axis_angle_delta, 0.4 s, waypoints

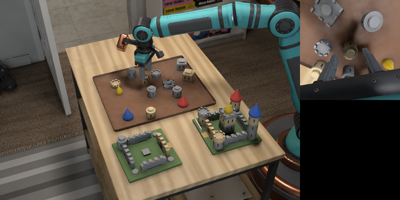R 766 -307 71, 0 0 -100, 65 76 0, 56. Camera 1100 1084 1165, -18 -73 -66, -96 27 -4

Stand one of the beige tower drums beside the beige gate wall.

position: 0.0 0.0 -3.8; rotation: 0.60 0.80 -0.03 0.1
